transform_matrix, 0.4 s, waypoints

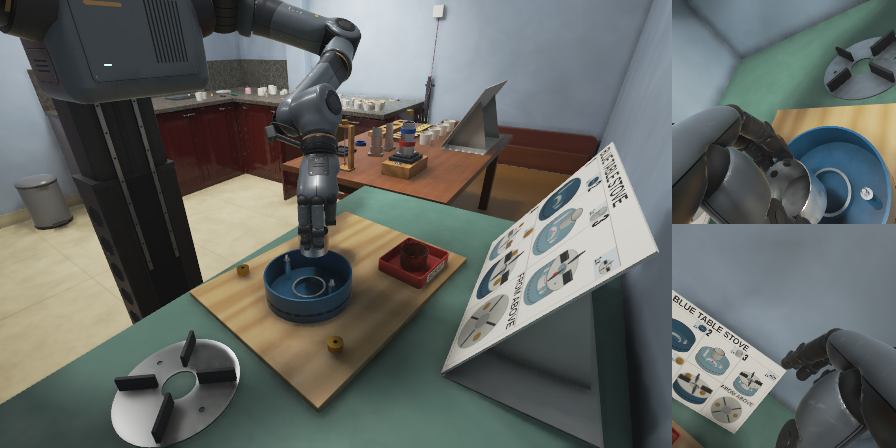R 599 69 557, 0 0 -100, 100 0 0, 96, tips 17 -13 122, 29 106 123, 6 107 125, -18 107 121. L 497 16 129, 0 1 -100, -60 80 1, 48, tips 16 -13 124, 26 -77 125, 6 -77 124, -14 -42 57. Camera 823 -386 424, -50 73 -47, 83 56 -1
right matrix: 0.000 1.000 -0.001 0.599 1.000 0.000 -0.001 0.069 -0.001 -0.001 -1.000 0.557; gripper: 0.096; thumb: 0.017 -0.013 0.122; index: 0.029 0.106 0.123; middle: 0.006 0.107 0.125; ring: -0.018 0.107 0.121
left matrix: -0.800 -0.600 -0.003 0.497 -0.600 0.800 0.008 0.016 -0.002 0.008 -1.000 0.129; gripper: 0.048; thumb: 0.016 -0.013 0.124; index: 0.026 -0.077 0.125; middle: 0.006 -0.077 0.124; ring: -0.014 -0.042 0.057

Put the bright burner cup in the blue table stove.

right matrix: 0.000 1.000 0.000 0.598 1.000 0.000 0.000 0.069 0.000 0.000 -1.000 0.558
left matrix: -0.795 -0.606 -0.004 0.501 -0.606 0.795 0.007 -0.009 -0.001 0.008 -1.000 0.116; gripper: 0.034; thumb: 0.017 -0.024 0.123; index: 0.026 -0.072 0.124; middle: 0.006 -0.072 0.123; ring: -0.013 -0.042 0.057
